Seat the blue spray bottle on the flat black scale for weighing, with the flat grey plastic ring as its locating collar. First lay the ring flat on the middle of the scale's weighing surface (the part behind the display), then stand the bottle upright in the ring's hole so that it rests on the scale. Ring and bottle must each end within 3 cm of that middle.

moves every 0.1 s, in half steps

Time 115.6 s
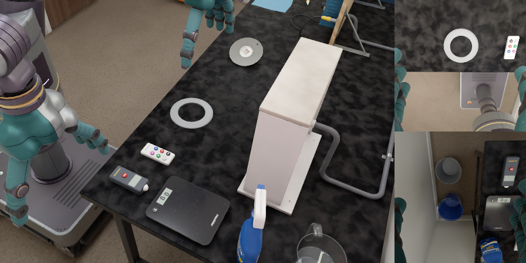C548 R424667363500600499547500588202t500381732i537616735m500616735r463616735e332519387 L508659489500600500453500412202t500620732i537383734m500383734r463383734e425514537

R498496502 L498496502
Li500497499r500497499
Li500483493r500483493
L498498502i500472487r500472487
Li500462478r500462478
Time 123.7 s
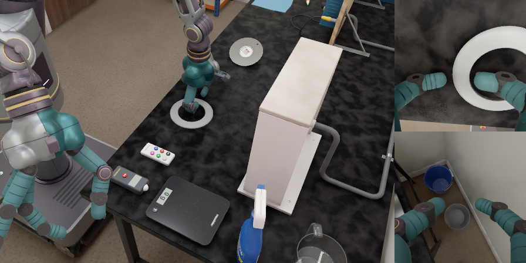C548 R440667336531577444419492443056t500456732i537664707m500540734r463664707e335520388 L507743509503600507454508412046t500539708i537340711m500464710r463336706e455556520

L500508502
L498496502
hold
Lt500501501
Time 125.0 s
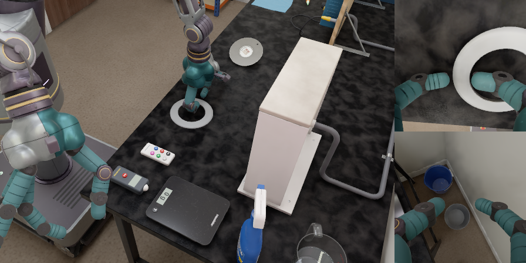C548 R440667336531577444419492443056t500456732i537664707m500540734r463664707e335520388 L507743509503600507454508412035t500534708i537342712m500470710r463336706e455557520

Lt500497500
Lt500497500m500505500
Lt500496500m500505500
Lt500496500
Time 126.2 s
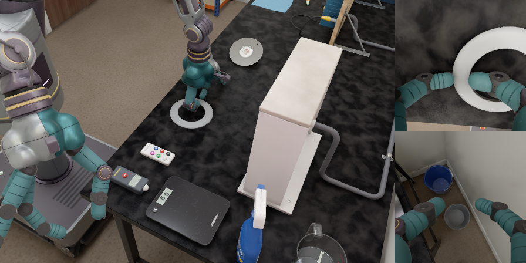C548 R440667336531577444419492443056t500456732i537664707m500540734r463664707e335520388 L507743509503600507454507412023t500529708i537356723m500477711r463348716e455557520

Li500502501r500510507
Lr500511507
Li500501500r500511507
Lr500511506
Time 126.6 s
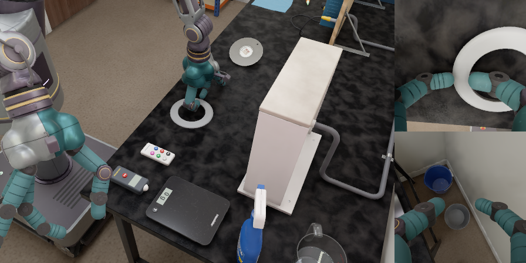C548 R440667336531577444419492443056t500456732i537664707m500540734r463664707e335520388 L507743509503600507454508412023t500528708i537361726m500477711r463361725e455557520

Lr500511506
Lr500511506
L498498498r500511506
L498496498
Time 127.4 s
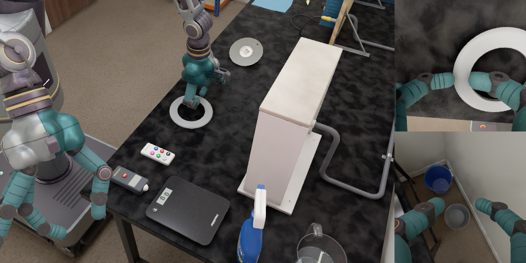C548 R440667336531577444419492443056t500456732i537664707m500540734r463664707e335520388 L507738509504600507454507412022t500529709i537366729m500478710r463374732e454553520

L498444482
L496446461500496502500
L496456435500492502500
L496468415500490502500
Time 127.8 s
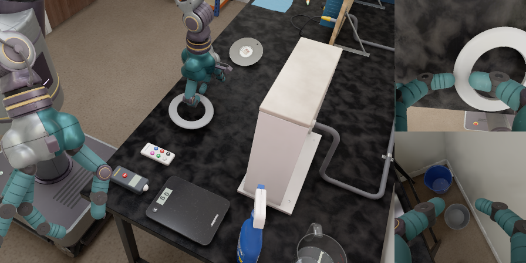C548 R440667337531577444419492443056t500456732i537664707m500540734r463664707e335520388 L506728498503600506457506410022t500529710i537366729m500479710r463374732e449547518

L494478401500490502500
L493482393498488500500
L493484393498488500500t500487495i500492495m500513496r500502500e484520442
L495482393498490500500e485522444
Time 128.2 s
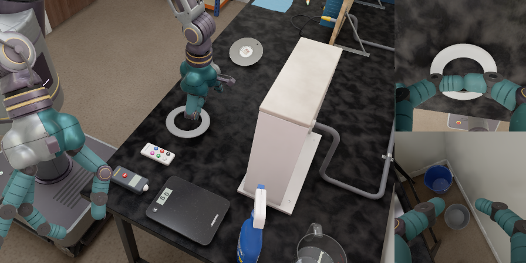C548 R440667336531577444419492443056t500456732i537664707m500540734r463664707e335520388 L505725475501600506466506406000t500518705i537365729m500495702r463376732e444548505

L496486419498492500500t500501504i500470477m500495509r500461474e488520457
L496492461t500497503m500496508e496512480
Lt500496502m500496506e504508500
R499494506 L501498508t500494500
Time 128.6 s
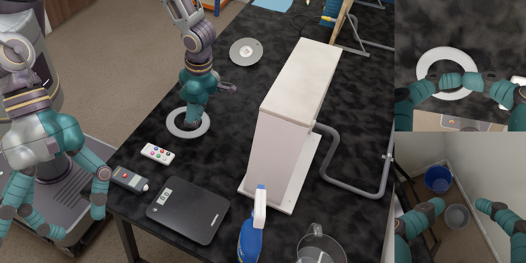C548 R440667336531577444419492443056t500456732i537664707m500540734r463664707e335520388 L505724467501600506469506405000t500517709i537343713m500491710r463338708e442550498

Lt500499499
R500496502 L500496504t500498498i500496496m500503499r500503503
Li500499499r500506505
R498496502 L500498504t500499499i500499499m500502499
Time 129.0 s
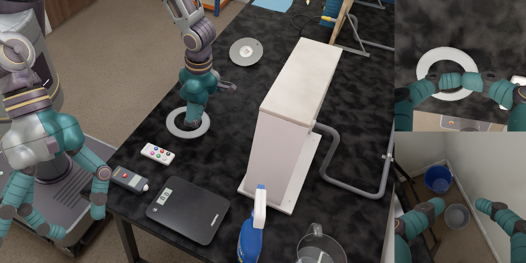C548 R440667336531577444419492443056t500456732i537664707m500540734r463664707e335520388 L505724467502600505468505405000t500516708i537345715m500491710r463341710e442550499

L497502512500498500500t500507500i500496496m500492501r500501501
L494508523500496500500t500518500i500490491m500479501r500496497
R500496504 L490514537500494500500t500519501i500490491m500477500r500494495
L489520549500492500500t500518502i500488489m500480500
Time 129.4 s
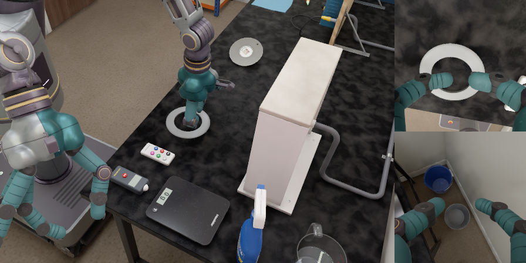C548 R440667336531577444419492442056t500456732i537664707m500540734r463664707e335519388 L504727473501600506472506404031t500532709i537342712m500472711r463337708e443550501

L488524555500492498500i500494494
L488524557500492498500t500506501i500494494
L486522557502492500500t500502500i500494494m500498500
L486522555502490500500t500501498i500493494
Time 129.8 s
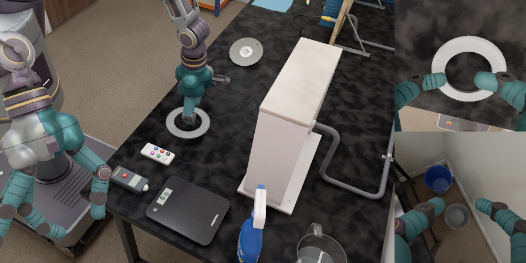C548 R440667336531577444419492443056t500456732i537664707m500540734r463664707e335520388 L501732485502600506478506403047t500539709i537342712m500464711r463336706e445550504

L486524555502490500500
L489524553502492500500t500500499
L487524551500492500500
L490520543500494500500
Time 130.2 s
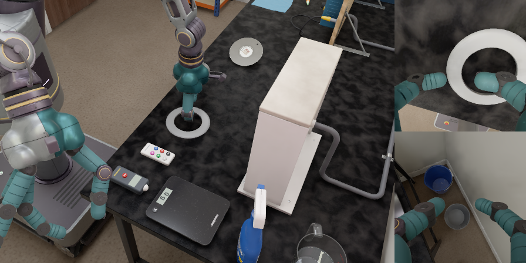C548 R440667336531577444419492442056t500456732i537664707m500540734r463664707e335520388 L498738495501600507485507401047t500539708i537336707m500464711r463336706e448552507

L491514529502496500500
L496508516
hold
hold
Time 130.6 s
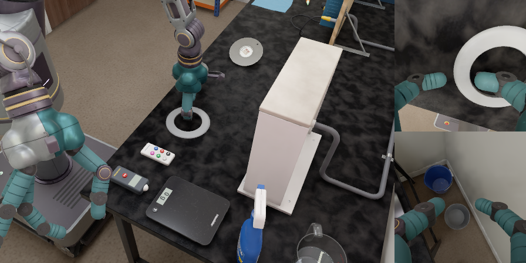C548 R440667336531577444419492443056t500456732i537664707m500540734r463664707e335520388 L498740498501600507486507401047t500539708i537336707m500464711r463336706e449553508

hold
hold
hold
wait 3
L500498502
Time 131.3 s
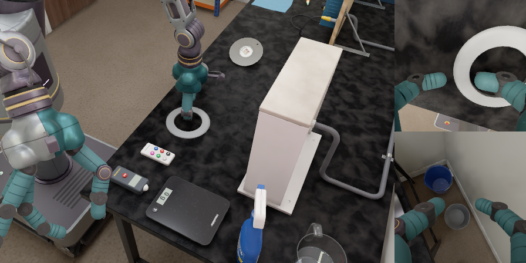C548 R440667337531577444419492443056t500456732i537664707m500540734r463664707e335520388 L498740498501600508486508401047t500539708i537336707m500464711r463336706e448553507

L500502502498498500500
L498508502
L496510502
L498508500
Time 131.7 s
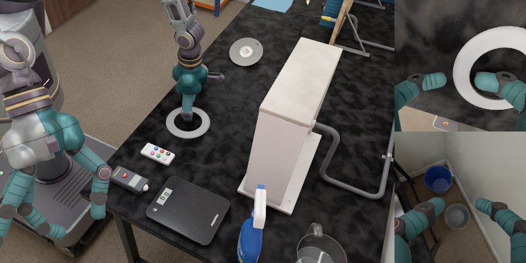C548 R440667336531577444419492443056t500456732i537664707m500540734r463664707e335520388 L498742498501600507487507401047t500539708i537336706m500464711r463336706e449555508

L498506500
L498508502
L498510502
L500496502
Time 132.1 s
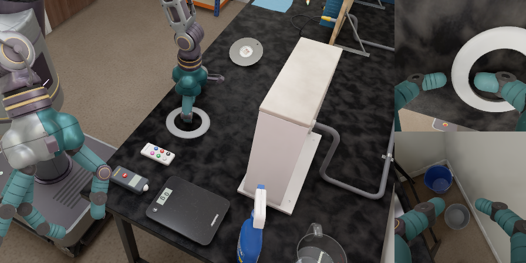C548 R440667336531577444419492443056t500456732i537664707m500540734r463664707e335520388 L498744498501600506486507401046t500538707i537336706m500464711r463336706e450556508

L500494504
hold
hold
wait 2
Lt500498500m500503500
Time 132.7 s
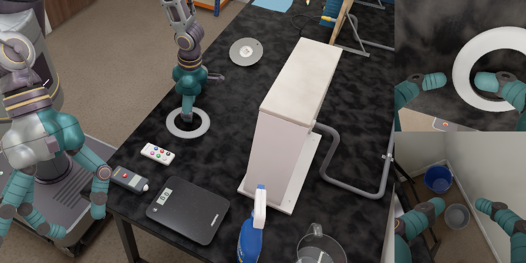C548 R440667336531577444419492443056t500456732i537664707m500540734r463664707e335520389 L498743498501600507487507401047t500539708i537336706m500464711r463336706e450556507

Lt500496500m500505500
Lt500496500m500505500
Lt500495500m500505500
Lm500505500
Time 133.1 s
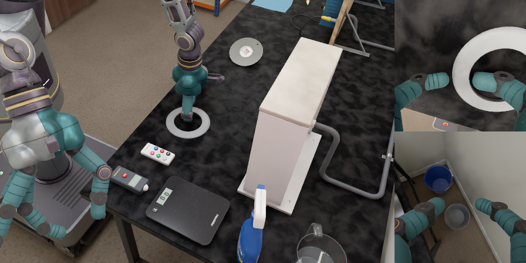C548 R440667336531577444419492443056t500456732i537664707m500540734r463664707e335520389 L498743498501600507487507401038t500535708i537336706m500469711r463336706e450556507

Lt500497500m500505500
Lt500497500m500505500
Lt500496500m500505500
Lt500496500m500505500
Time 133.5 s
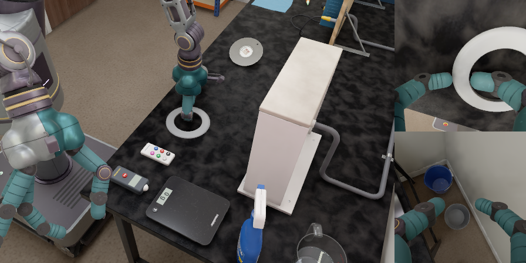C548 R440667336531577444419492443056t500456732i537664707m500540734r463664707e335520389 L498743498501600507487507401028t500532708i537336706m500475711r463336706e450556507

Lt500496500m500505500
Lt500496500m500501500
Lt500500499m500501500
Lt500498498i500502502m500505497r500503503
Lt500498498i500504503m500506497r500506505
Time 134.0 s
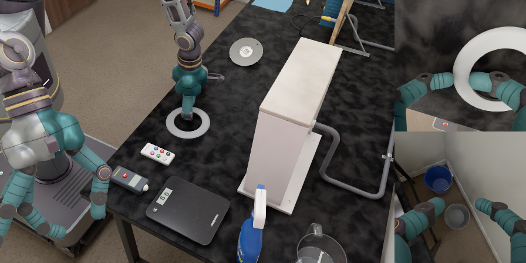C548 R440667336531577444419492443056t500456732i537664707m500540734r463664707e335520388 L498743498501600507487507401023t500529708i537336707m500478711r463336707e450556507

Li500505504r500507506
L498498502t500497499i500504503m500506498r500507506
Li500507505m500507497r500506505
Lt500496499i500508506m500508497r500506505
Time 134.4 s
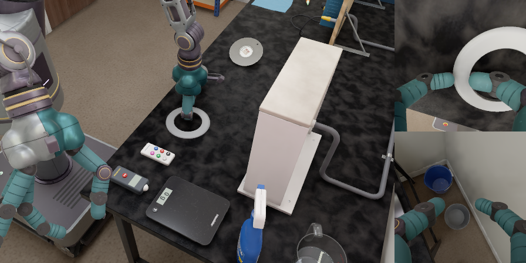C548 R440667336531577444419492443056t500456732i537664707m500540734r463664707e335520388 L498743498501600507487507401023t500529708i537342712m500478711r463344714e450556507

L500500502
Lt500495498i500505504m500509496r500504503
L500498502i500504503m500510496r500504503
hold
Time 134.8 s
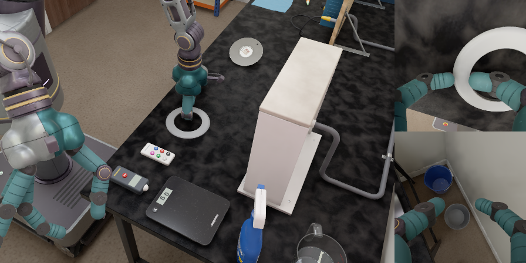C548 R440667336531577444419492443056t500456732i537664707m500540734r463664707e335520388 L498743498501600507487507401023t500529708i537350718m500478711r463350718e450556508

Lt500494497i500503502m500511494r500504502
Lt500493497i500503502m500512494r500503502
Lt500492497i500504503m500513494r500503502
hold
L498496502t500491496i500503502m500514493r500503502
L498494502i500503502m500515492r500503502
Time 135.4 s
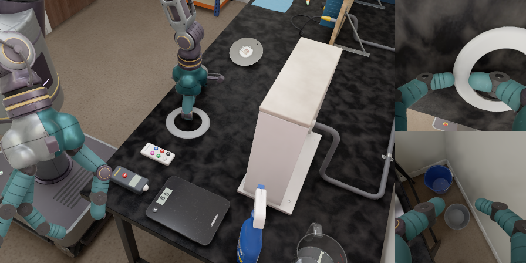C548 R440667336531577444419492443056t500456732i537664707m500540734r463664707e335520388 L498743498501600507487507401023t500529708i537355721m500478711r463355721e450555508

L500484502
L500472500t500490495i500503502m500517491r500503502
L498458498
L499448492t500489494i500504502m500517491r500504502
